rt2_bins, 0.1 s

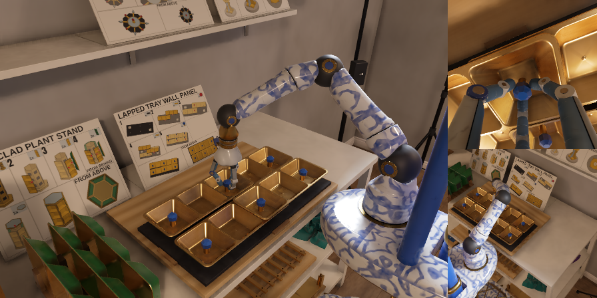R 516 219 80, 1 0 -100, -78 -63 0, 27, tips 0 -22 147, 19 10 147, -18 11 147. Base. Camera -181 977 810, 59 -63 -50, -72 -69 1

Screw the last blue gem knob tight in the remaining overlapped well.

0 128 128 128 128 129 87 238 128 132 126 124 125 125 133 125 125 128 128 128
